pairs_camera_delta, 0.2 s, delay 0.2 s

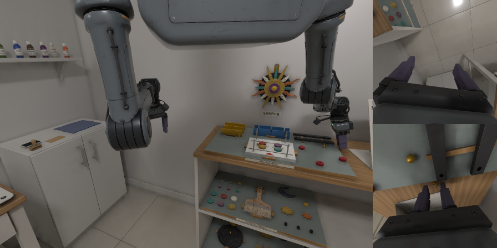R 766 102 891, 28 94 20, 42 -31 85, 28. L -143 39 834, 4 94 33, -82 22 -53, 94. Base. Camera 456, -4 -94 -33

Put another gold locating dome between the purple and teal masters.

R: position x=+5 y=+18 z=+4 rotation rx=+0.1 ry=-0.4 rz=-0.2 grip=-28 | L: position x=+0 y=+0 z=+0 | base forward=+0 left=+0 turn_left=+0.0
